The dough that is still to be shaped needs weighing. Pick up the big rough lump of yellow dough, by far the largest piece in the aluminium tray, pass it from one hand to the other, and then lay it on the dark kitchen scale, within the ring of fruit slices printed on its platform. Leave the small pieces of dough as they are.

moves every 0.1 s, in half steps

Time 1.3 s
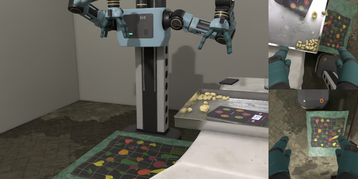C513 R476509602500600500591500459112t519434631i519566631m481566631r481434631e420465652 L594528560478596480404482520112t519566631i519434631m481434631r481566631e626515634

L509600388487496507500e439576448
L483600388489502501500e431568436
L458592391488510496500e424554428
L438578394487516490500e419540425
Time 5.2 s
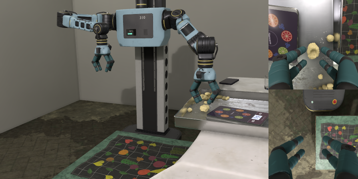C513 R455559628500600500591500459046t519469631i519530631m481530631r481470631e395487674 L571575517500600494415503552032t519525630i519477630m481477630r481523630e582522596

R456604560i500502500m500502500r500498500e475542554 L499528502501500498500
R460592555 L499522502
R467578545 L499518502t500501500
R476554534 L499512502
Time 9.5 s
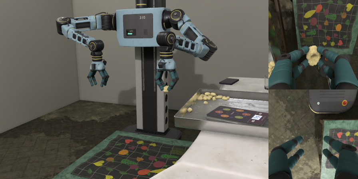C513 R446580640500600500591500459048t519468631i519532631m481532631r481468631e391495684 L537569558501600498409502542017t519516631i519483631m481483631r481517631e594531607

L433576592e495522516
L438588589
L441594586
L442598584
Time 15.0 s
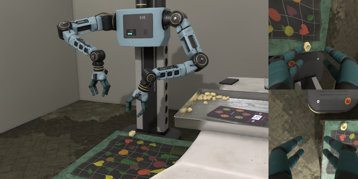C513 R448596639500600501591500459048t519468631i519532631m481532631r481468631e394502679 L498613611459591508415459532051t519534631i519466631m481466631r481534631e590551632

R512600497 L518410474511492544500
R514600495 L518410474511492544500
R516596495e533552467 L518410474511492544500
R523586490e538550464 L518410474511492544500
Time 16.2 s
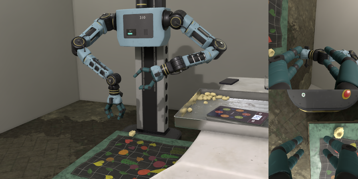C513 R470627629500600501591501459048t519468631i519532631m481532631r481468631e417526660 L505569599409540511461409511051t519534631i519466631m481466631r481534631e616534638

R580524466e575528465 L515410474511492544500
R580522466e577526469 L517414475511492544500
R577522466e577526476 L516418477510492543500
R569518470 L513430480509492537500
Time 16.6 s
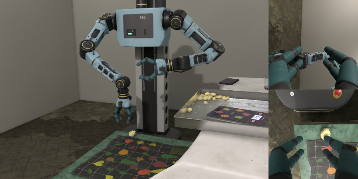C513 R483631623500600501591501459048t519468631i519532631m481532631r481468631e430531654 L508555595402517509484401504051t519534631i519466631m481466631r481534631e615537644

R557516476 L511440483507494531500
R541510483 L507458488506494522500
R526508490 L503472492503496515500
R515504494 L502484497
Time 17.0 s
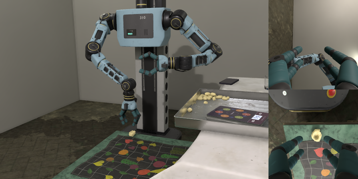C513 R491634619500600500591500459048t519468631i519532631m481532631r481468631e439534653 L509546592400501506499400500051t519534631i519466631m481466631r481534631e613540648

L500492500
hold
hold
R499498502
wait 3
R498498503 L498498503
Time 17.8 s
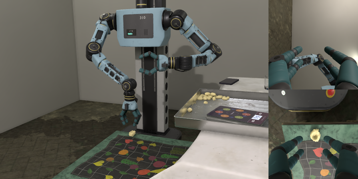C513 R492634619500600500591500459048t519468631i519532631m481532631r481468631e440534653 L509545592400500506500400500051t519534631i519466631m481466631r481534631e612540648

hold
hold
hold
hold
R502508501
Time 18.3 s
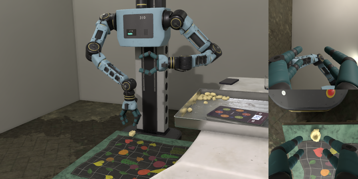C513 R492634619500600500591500459048t519468631i519532631m481532631r481468631e439534653 L509545592400500506500400500051t519534631i519466631m481466631r481534631e612540648

R506518502500498500500
R512534501498494499500
R513546500498492499500
R512550501
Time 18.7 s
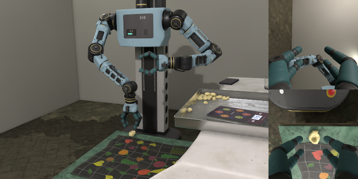C513 R493637619500600500592500460048t519468631i519532631m481532631r481468631e443537654 L509545592400500506500400500051t519534631i519466631m481466631r481534631e612540648

R506548502500496500500
R503544502
R502538501
R500528500
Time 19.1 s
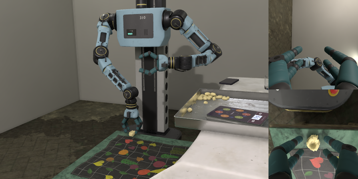C513 R494646619500600501593500463048t519468631i519532631m481532631r481468631e450541656 L509545592400500506500400500051t519534631i519466631m481466631r481534631e612540648

R500518500
R499510502
hold
hold
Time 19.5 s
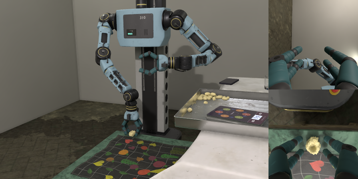C513 R494649619500600500593500463048t519468631i519532631m481532631r481468631e453542657 L509545592400500506500400500051t519534631i519466631m481466631r481534631e612540648

hold
Rt500506500i500494500m500494500r500506500
Rt500512500i500488500m500488500r500512500
Rt500512500i500488500m500488500r500512500
Rt500512500i500488500m500488500r500512500
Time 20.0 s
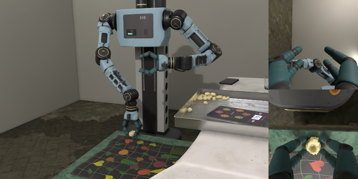C513 R494649619500600500593500463029t519478631i519523631m481523631r481477631e453542657 L509545592400500506500400500051t519534631i519466631m481466631r481534631e612540648

Rt500502499i500498499m500498499r500502499
Rt500502499i500498499m500497499r500503499
Rt500502499i500498499r500503499
Rt500503500i500497500m500497500r500503500
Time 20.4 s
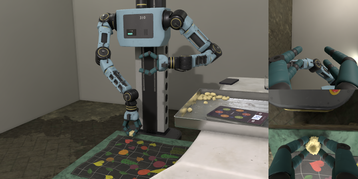C513 R494649619500600500593500463020t519483630i519519630m481519631r481481631e452542657 L509545592400500506500400500051t519534631i519466631m481466631r481534631e612540648

Ri500498500
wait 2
R502494501
R500486500
R499472502498498499500
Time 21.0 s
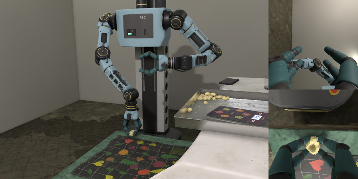C513 R494648619500600500593500463017t519484631i519517631m481518631r481482631e452541657 L509545592400500506500400500051t519534631i519466631m481466631r481534631e612540648

R496458499496498495500e454476484
R494440498494500488500e429466483
R489424494493500479500e410458488
R485410493491500473500e393454498
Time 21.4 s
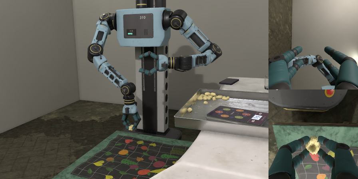C513 R493638618507600497593492463017t519484631i519517631m481518631r481482631e441537654 L509545592400500506500400500051t519534631i519466631m481466631r481534631e612540648

R479402491489498466500e385452512
R479396488486498459500e384452526
R477392487484498455500e388452537
R477392484483498454500e396452546
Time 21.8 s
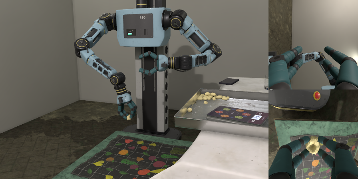C513 R490621616529595489589469466017t519484631i519517631m481518631r481482631e422529657 L509545592400500506500400500051t519534631i519466631m481466631r481534631e612540648

R475392486483500454500e407454552
R477392484483500454500
R475392486483498454500
R475392483483498454500
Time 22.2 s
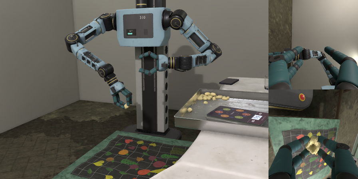C513 R487603614553583481577444470017t519484631i519517631m481517631r481482631e408521666 L509545592400500506500400500051t519534631i519466631m481466631r481534631e612540648

R475394483483498454500
R476394482483500454500
R478394483481500452500
R477394484481500452500
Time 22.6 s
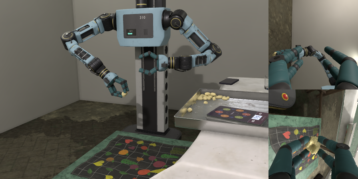C513 R484585611572565474560424477017t519484631i519517631m481517631r481482631e400518677 L509545592400500506500400500051t519534631i519466631m481466631r481534631e612540648

R477394484481498452500
R481396482481498452500
R488398480481498452500e498524542
R497402475481500452500
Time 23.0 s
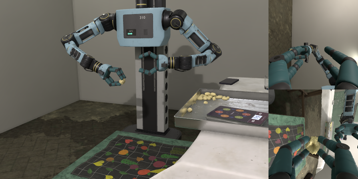C513 R481569608585544471541410484017t519484631i519517631m481517631r481482631e398522687 L509545592400500506500400500051t519534631i519466631m481466631r481534631e612540648

R508406471481500452500
R520414468483500454500
R531420466483500457500i500499500
R535432469485500461500e541554489
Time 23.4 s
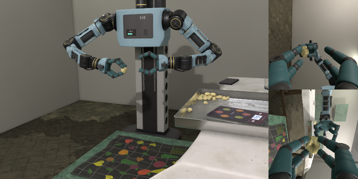C513 R485552602594515468515401495017t519484631i519517631m481517631r481482631e401528688 L509545592400500506500400500051t519534631i519466631m481466631r481534631e612540648

R529444472487500467500e545554492
R522458482491500475500e539546495
R514472488492500484500e530534498
hold
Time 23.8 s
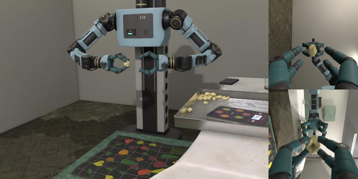C513 R489545599595501468501400500017t519484631i519517631m481517631r481482631e407535687 L509545592400500506500400500051t519534631i519466631m481466631r481534631e612540648

R504494498498502496500
hold
hold
hold
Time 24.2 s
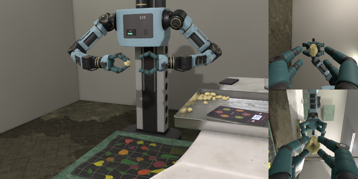C513 R489545599595500467500400500017t519484631i519517631m481517631r481482631e408536687 L509545592400500506500400500051t519534631i519466631m481466631r481534631e612540648

L490498503
L479498504
L461498505499502502500
L445498505
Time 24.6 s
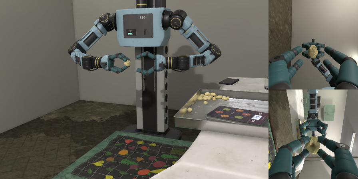C513 R489545599594500467500400500017t519484631i519517631m481517631r481482631e408536687 L505545592400500506500400500051t519534631i519466631m481466631r481534631e611541647

L437498507
L439498506500502500500
L448498505
L458498505
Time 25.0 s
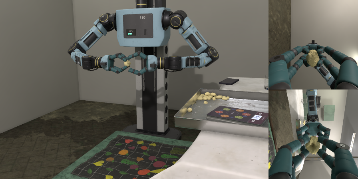C513 R489545599594500467500400500017t519484631i519517631m481517631r481482631e408536687 L495545593400500508500400500051t519534631i519466631m481466631r481534631e606544642

L469498504
L479500504
hold
hold
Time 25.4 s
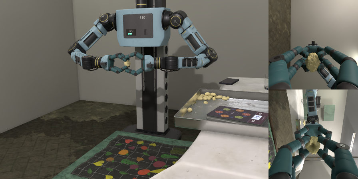C513 R489545599594500467500400500017t519484631i519517631m481517631r481482631e408536687 L492545593400500508500400500051t519534631i519466631m481466631r481534631e604545640

hold
hold
Lt500488500i500512500m500512500r500488500
hold
Lt500488500i500512500m500512500r500487500
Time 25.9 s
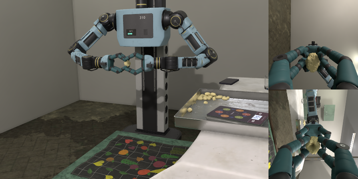C513 R489545599594500467500400500017t519484631i519517631m481517631r481482631e408536687 L492545593400500507500400500032t519523631i519476631m481475631r481525632e604545640

Lt500492500i500511500m500511500r500489500
Lt500499499i500502499m500502499r500497499
Lt500496500i500505500m500505500r500494499
Lt500496500m500506500
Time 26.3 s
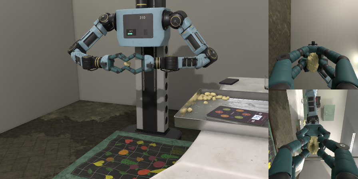C513 R489545599594500467500400500017t519484631i519517631m481517631r481482631e408536687 L492545593400500507500400500020t519518631i519482631m481478632r481520632e604545640

Lm500506500
Lt500499500m500503499r500498499
Lt500499500i500502499m500504498r500496499
Lt500501500m500503499r500498499
Lt500499500i500502499m500505499r500497499
Lm500504499
Li500501500
Ri500499500
hold
Lt500501500i500498501m500504500r500496500
Lm500505500
Lm500506499r500495499
Lm500506499r500495499
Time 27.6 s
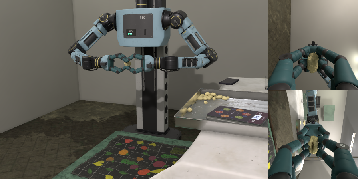C513 R489545599594500467500400500016t519484631i519517631m481517631r481483631e408536687 L492545593400500507500400500014t519515631i519485631m481483632r481517632e604546640

Rt500499500i500501500m500500499r500500499 Lm500506498r500495499
Rt500494500i500506500m500505500r500495500 Lm500506498r500495499
Rt500487500i500511500m500511500r500489500 Lm500506498r500495499
Rt500487500i500512500m500512500r500488500
Rm500509500r500491500
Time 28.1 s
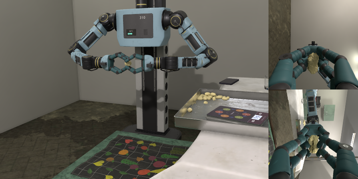C513 R489545599594500467500400500037t519473631i519526631m481526631r481474631e408536687 L492545593400500507500400500014t519515631i519485631m481485631r481515632e604545640

Lm500505499
hold
Lr500496498
R498498503 L503498502
R495498504 L509498502
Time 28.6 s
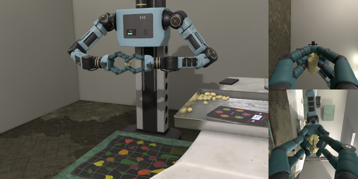C513 R489545599594500467500400500045t519470631i519530631m481530631r481470631e408536687 L492545593400500507500400500014t519515631i519485631m481486631r481514631e604545640

R485498506 L517498501
R474500510 L526500495498498499500m500503498
R463500515 L541500486499496494500r500498499
R452498519e491500528 L554500473496494489500
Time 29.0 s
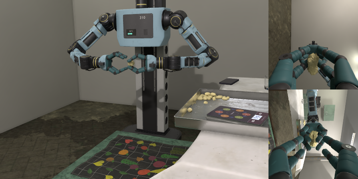C513 R485545600594500467500400500045t519470631i519530631m481530631r481470631e407536689 L496545592400501506499400501014t519515631i519485631m481486631r481514631e606544641

R444498523e491500534 L566502458495492481500m500502499
R439498523e489496534 L575502439492490474500r500498500
R439500523e485490532 L580502423491486465500r500499500
R439500523e488490529 L583502413489484461500m500501500
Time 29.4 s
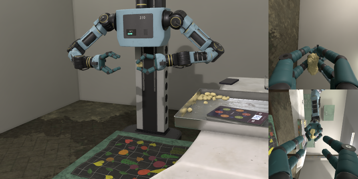C513 R475545603594500467500400500045t519470631i519530631m481530631r481470631e404535695 L508546583401515501485401504014t519515631i519485631m481486630r481514631e614536639

R446500521e493494525 L582502407488482457500
R452498519e497498523 L582502404488480457500
R465498513e499502514 L582500404488480457500r500499500
R477500510 L582502404488480457500m500501500
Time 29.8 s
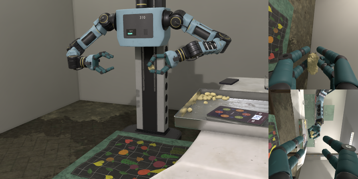C513 R467545606594500467500400500045t519470631i519530631m481530631r481470631e403534699 L522547567408537489462408507014t519515631i519485631m481486631r481514631e621523632

R487500507 L582502404486480456500e520414458
L583502403486480456500
R498498503 L583502403487480455500r500499500
L585504404487480455500
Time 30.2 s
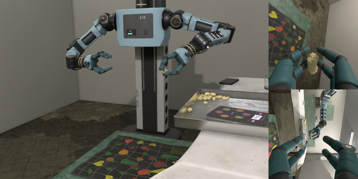C513 R465545607594500467500400500045t519470631i519530631m481530631r481470631e403534700 L534548552420555478442419508014t519515631i519485631m481485631r481515631e624510625

L585506404487480455500
L586508405487480455500
L588510406487478455500
L588516406487478455500
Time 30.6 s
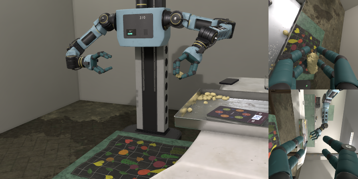C513 R465545607594500467500400500045t519470631i519530631m481530631r481470631e403534700 L550550534442573464421439505014t519515631i519485631m481485631r481515631e621506619

L587522408487480455500r500499499
L588526409487480455500m500501500
L588528409487480455500
L590530410487480455500
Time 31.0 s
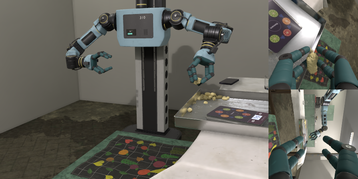C513 R465545607594500467500400500045t519470631i519530631m481530631r481470631e403534700 L566554517466582454408461499014t519515631i519485631m481485631r481515631e615512614

L588532409487480455500
L587532411487480455500
L581534416488482457500
L572534424488484463500
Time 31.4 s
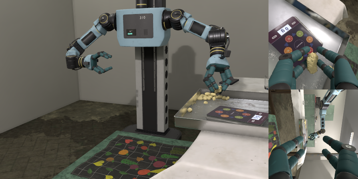C513 R465545607594500467500400500045t519470631i519530631m481530631r481470631e403534700 L582560502492584446402484490015t519515631i519485631m481485631r481515631e606516606

L556538437491488470500
L541540453493490477500
L525542468495494484500
L512542481m500502499
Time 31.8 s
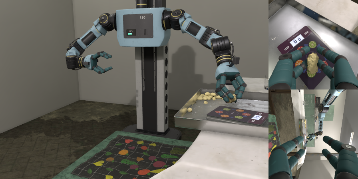C513 R465545607594500467500400500045t519470631i519530631m481530631r481470631e403534700 L591565493506582443401497484015t519515631i519485631m481485631r481515631e597517600

L501538488
L498532493
L496522495m500501499r500499500
L498512499
